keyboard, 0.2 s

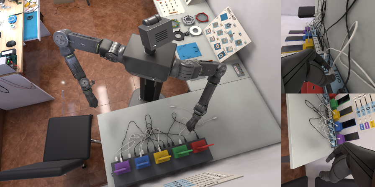R -364 1136 373, -29 90 -32, 74 0 -67, 15, tips 13 20 105, 13 59 105, 6 37 62, -8 34 55, -18 33 50. L 384 1260 206, 26 70 -66, 93 0 36, 5, tips 13 -27 104, 13 -51 106, 6 -38 53, -8 -36 47, -18 -35 43. Base. Camera 2103, -1 93 38, 100 1 0

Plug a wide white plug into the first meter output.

L> d3 f11 s17 e4 x5
